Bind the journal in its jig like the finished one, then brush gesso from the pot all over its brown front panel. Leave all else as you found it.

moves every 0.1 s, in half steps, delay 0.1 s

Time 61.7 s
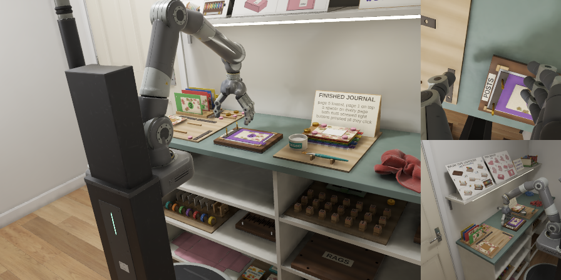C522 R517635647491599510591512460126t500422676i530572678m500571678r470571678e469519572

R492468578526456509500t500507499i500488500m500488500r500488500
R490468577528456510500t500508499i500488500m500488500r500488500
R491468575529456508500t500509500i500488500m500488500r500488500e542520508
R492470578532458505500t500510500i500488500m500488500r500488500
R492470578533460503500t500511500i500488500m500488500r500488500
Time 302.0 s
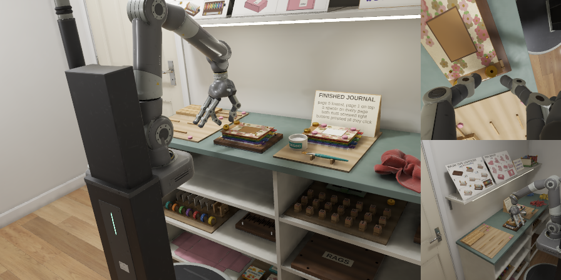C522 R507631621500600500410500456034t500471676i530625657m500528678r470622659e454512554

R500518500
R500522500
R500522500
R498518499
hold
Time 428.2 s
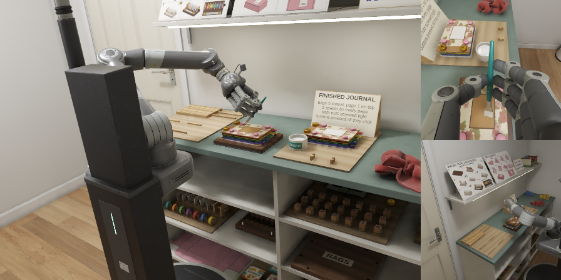C522 R536616605560565453438501422005t500484675i530511678m500512677r470512678e401559613

R478508514
R489504507
R495502502
hold
hold
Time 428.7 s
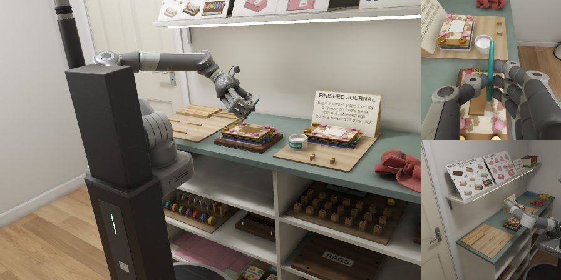C522 R532617608559565453437501422005t500484675i530511678m500512677r470512678e397561612

R500510500
R500520500
R499522502
R501520498
R513512488
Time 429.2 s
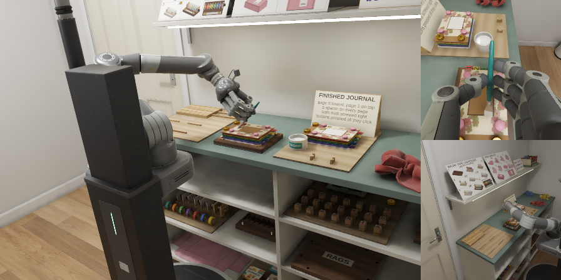C522 R532621608559565453437501422005t500484675i530511678m500512677r470512678e397562613

R527504476
R538502469
R541500468
R539500467e531488509
R539500467499500497500e531488509
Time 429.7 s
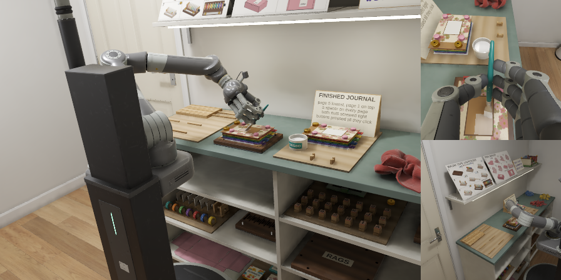C522 R540622601559566453437500422005t500484675i530511678m500512677r470512678e403561615

R536500470
R529502478
R503500499
R477500517
R462500529
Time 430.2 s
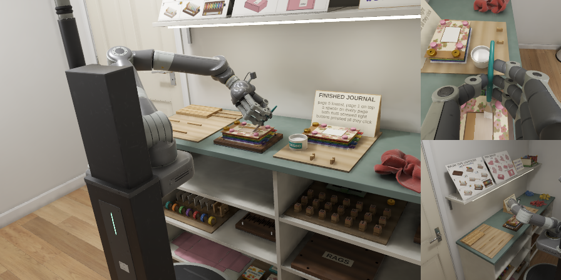C522 R546622596559565453437501422005t500484675i530511678m500512677r470512678e409558617

R461502533
R461502533
R461502533
R464502532e472506488
R470502526
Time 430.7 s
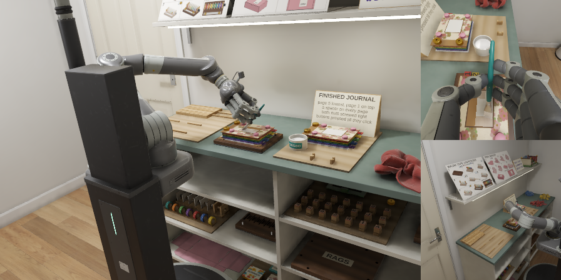C522 R535622605560564452437501422005t500484675i530511678m500512677r470512678e399563615

R488502521
R505502521i500487494m500489496r500489496
R514502520
R517500512
R524500498
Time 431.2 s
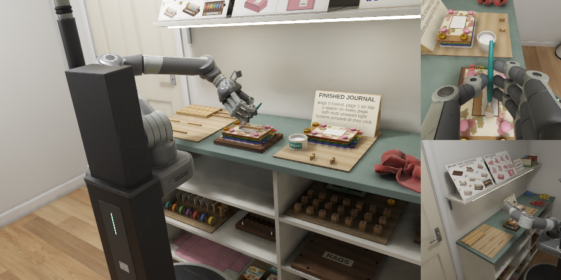C522 R534622611559565452437500422005t500484675i530511678m500513678r470513678e399564615

R533502480
R538502469
R540500465
R541500468
R540500469
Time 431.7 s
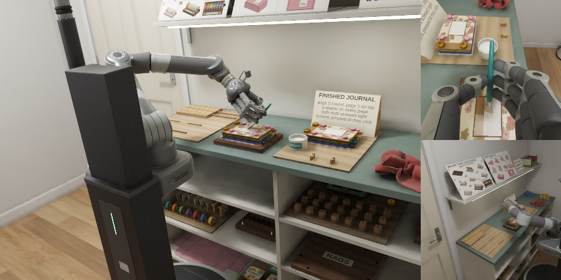C522 R544622604559565452437501422005t500484675i530511678m500513678r470513678e406562618

R536500470e530486504
R527500476e523488502
R503500497
R478500520
R462502529
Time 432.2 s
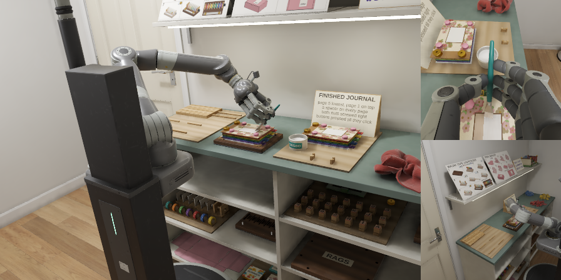C522 R549622600559565453437501422005t500484675i530511678m500513678r470513678e413559619

R459504532
R458502534
R460502535
R464502532
R469502527
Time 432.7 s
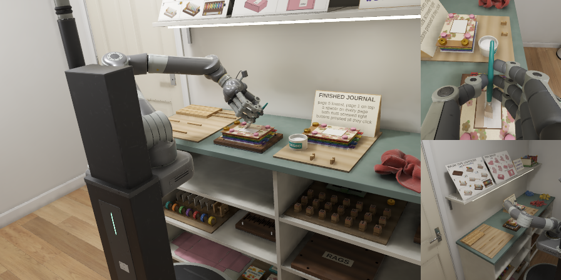C522 R538622609560565453437501422005t500484675i530511678m500513678r470513678e403563617

R486502523
R504502520
R514502520
R516502516e518496508
R523502500i500487494r500487495
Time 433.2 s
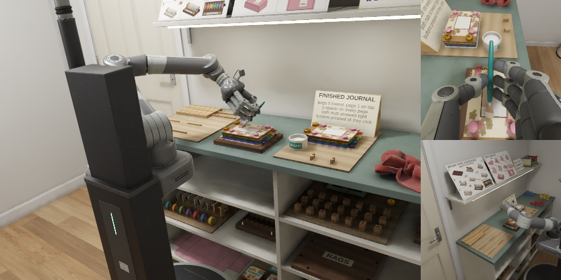C522 R538622614559565452437500422005t500484675i530511678m500513678r470513678e402565618

R533502480
R538502469
R539500467
R540500465
R539500467
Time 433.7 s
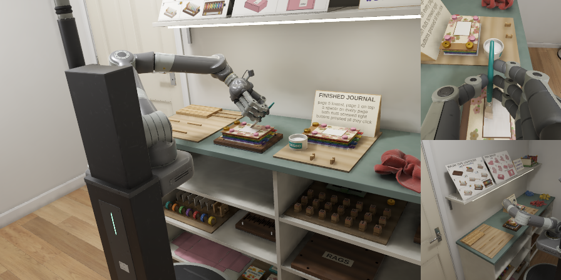C522 R547623608559565452437501422005t500484675i530511678m500513678r470513678e410563620

R538502471
R529502478
R503500497
R477500517
R462502531
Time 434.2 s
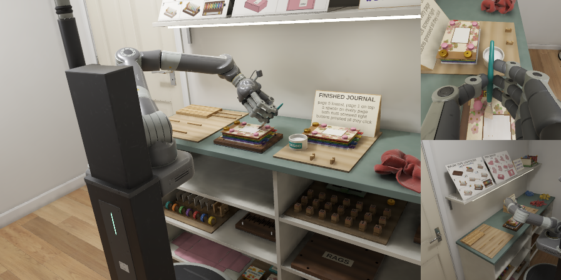C522 R553623604559565453437501422005t500484675i530511678m500513678r470512678e416561621

R458502534e465510492
R458502534
R459502532
R464502532
R470498526
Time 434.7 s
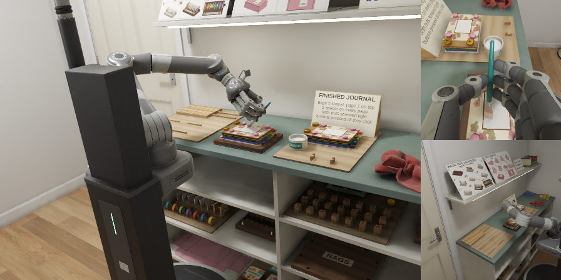C522 R542623612560565453437501422005t500484675i530511678m500513678r470512678e407564619

R483480511
R498460495500500500500
R508456471
R511464451
R513470431
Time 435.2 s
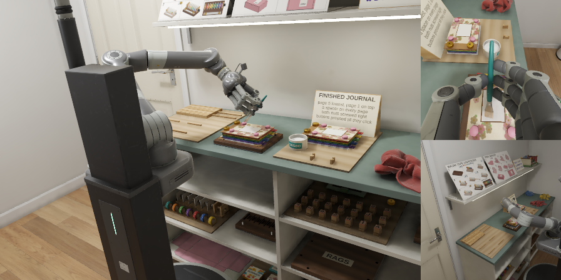C522 R540615610560565453437501422005t500484675i530511678m500513678r470513678e404561617

R514472416e502464475
R511478425e503468478
R508486446
R505494474
hold
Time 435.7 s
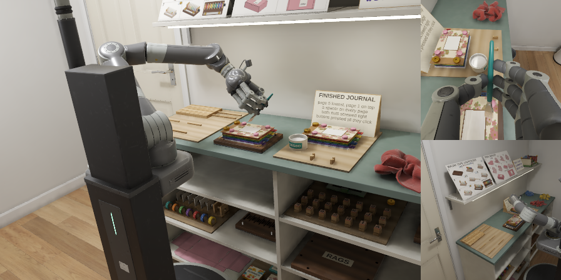C522 R543609592560565453437501422005t500484675i530511678m500513678r470513678e405553611

hold
hold
R519508483504500506500
R538520464512500515500
R559534446517500523500
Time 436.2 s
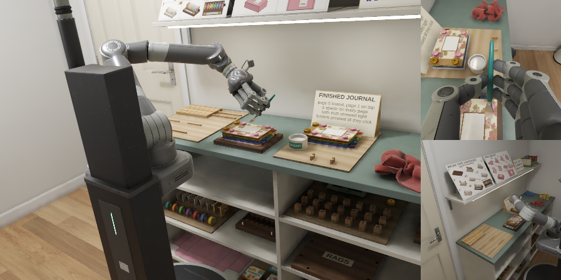C522 R546610590557568454437501422005t500484675i530511678m500513678r470513678e407551611

R568540437521500526500e625408457
R565536440521500524500
R556530448518500521500
R550528454517498519500
R549528456518498517500e593478469
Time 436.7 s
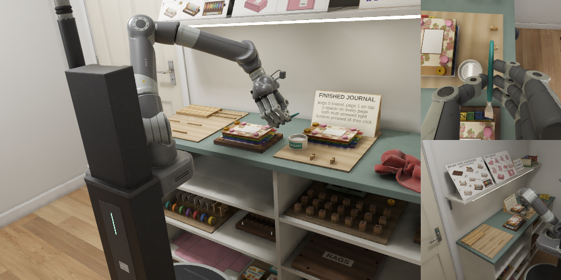C522 R562621575539586467437499423005t500484675i530511678m500513678r470513678e438531601

R550526454516500516500e591498487
R549526458515500518500e592508492
R549526458515498518500e593516494
R548528453516500516500e597524495
R547528455516500516500e599532494
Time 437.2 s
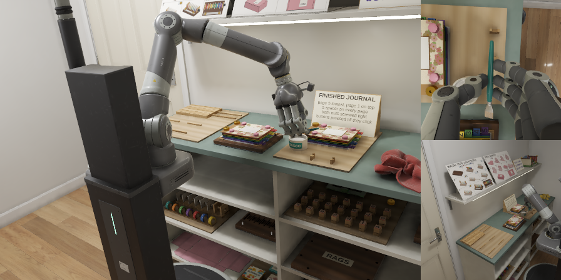C522 R575629563524595480437500422005t500484675i530511678m500513678r470513678e465531597

R549528456517500519500e604542492
R552532453517500519500e613552486
R556534448517500519500e618564477
R551532452517500519500e609562468
R538524464514500515500e580542460
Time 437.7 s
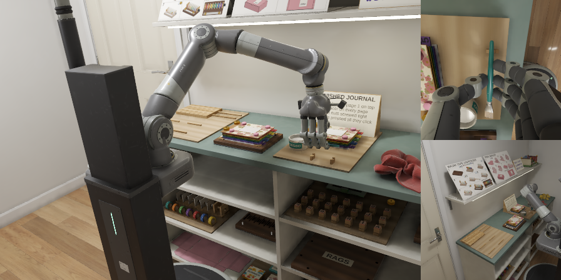C522 R589638550505600495437499423005t500484675i530511678m500513678r470513678e495544594

R525514477508500507500
R513506488503500503500
R506502494502500501500
hold
hold
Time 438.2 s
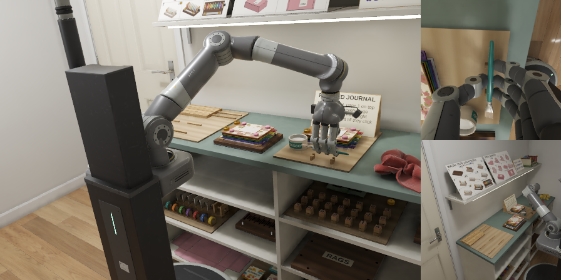C522 R595641545499600501437500423005t500484675i530511678m500513678r470513678e508551587

hold
hold
R500514500497500497500
R497528501496500494500
R497530501
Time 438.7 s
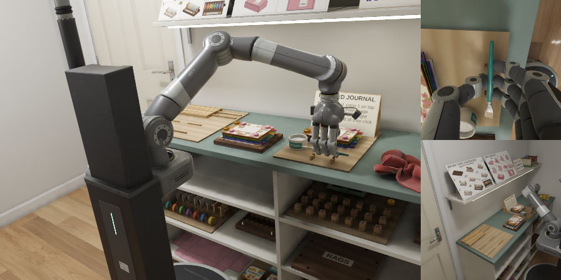C522 R594643545500600500437500423005t500484675i530511678m500513678r470513678e508551588

R500522500
R501514498
hold
hold
hold
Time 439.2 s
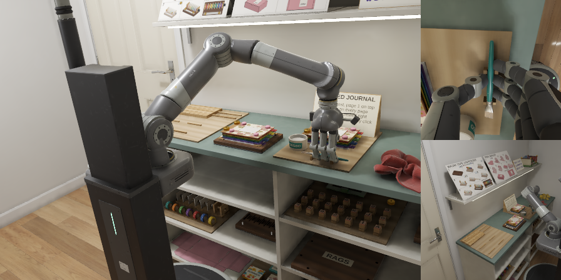C522 R594647545501600499437500423005t500484675i530511678m500513678r470513678e508553589

Rt500516493i500490496m500491497r500490496
Rt500505498i500497499m500497499r500496499
Rt500499500i500501500m500501500r500501500
Rt500498500i500502500m500502500r500502500
Rt500497500i500503500m500503500r500503500
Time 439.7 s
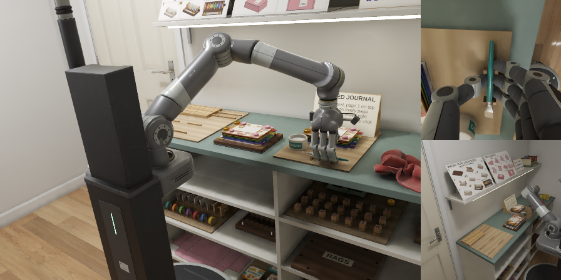C522 R594647545501600499437500423008t500482675i530512678m500514678r470514679e508553589

Rt500496500i500504500m500504500r500504500
Rt500487500i500514500m500512500r500513499
Rm500512500
Rt500493500i500510500
hold
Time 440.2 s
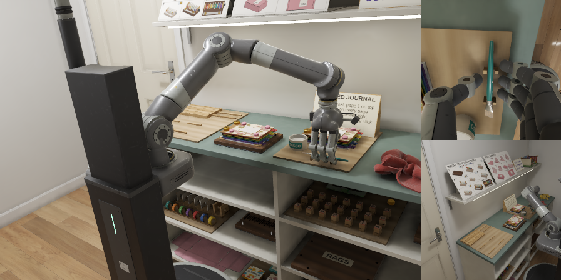C522 R594647545501600499437500423031t500471676i530525678m500526678r470526678e508553589

hold
hold
R500496500
R500478500
R500458500
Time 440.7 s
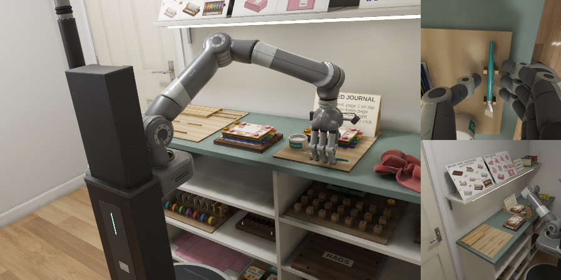C522 R594646545501600499437500423035t500470676i530528678m500528678r470528678e508553589

R498442499
R499432502
R500418500
R500408500
R500422500
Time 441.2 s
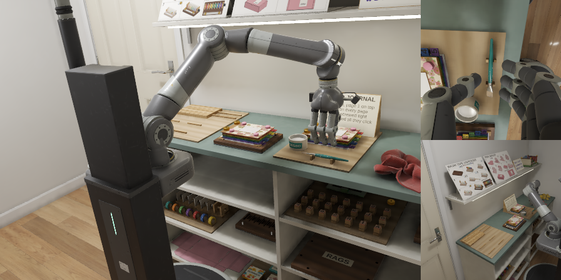C522 R594627545502600499437500423035t500470676i530528678m500528678r470528678e504546586

R500446500
R501474498
hold
hold
hold
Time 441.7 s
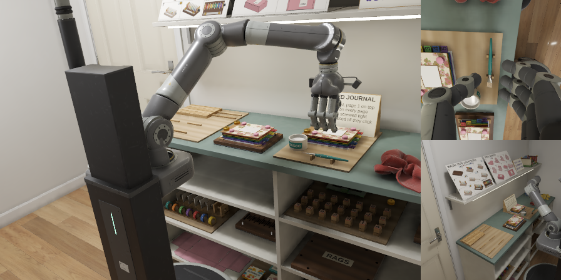C522 R594617545502600499437500423035t500470676i530528678m500528678r470528678e502542583

hold
hold
hold
hold
hold
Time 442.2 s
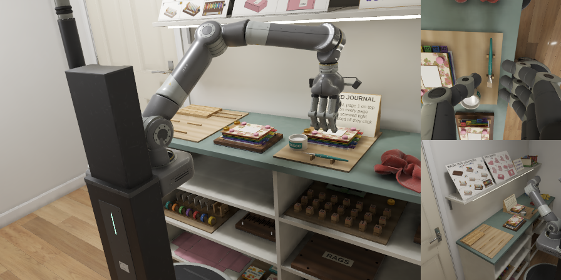C522 R594617545501600499437500423035t500470676i530528678m500528678r470528678e502542583

hold
hold
hold
hold
hold
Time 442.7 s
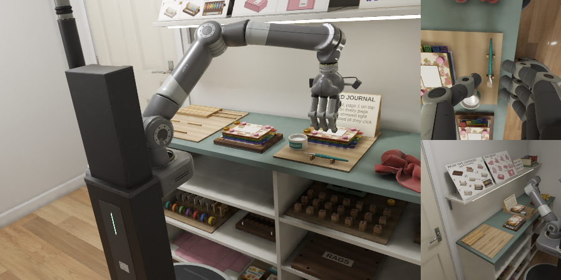C522 R594617545501600499437500423035t500470676i530528678m500528678r470528678e502542583

hold
hold
hold
hold
hold
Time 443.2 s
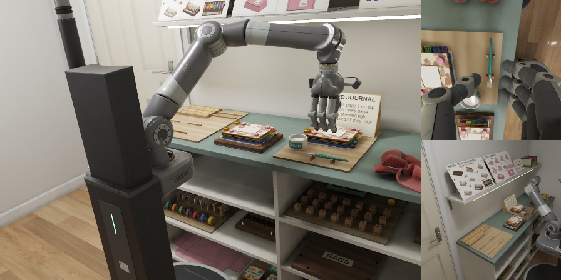C522 R594617545501600499437500423035t500470676i530528678m500528678r470528678e502542583

done
